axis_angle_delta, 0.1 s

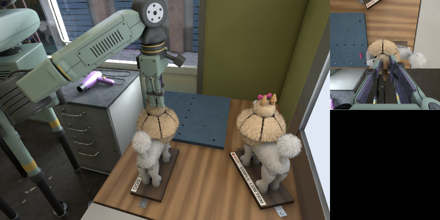R 659 -208 296, 1 0 -100, -38 -92 0, 22. Base. Camera 664 -747 631, 2 82 -57, 100 -7 -7

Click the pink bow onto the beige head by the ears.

position: 0.0 0.0 0.0; rotation: -0.93 0.31 0.22 0.2; gripper: 2.8
base: 0.0 0.0 0.0
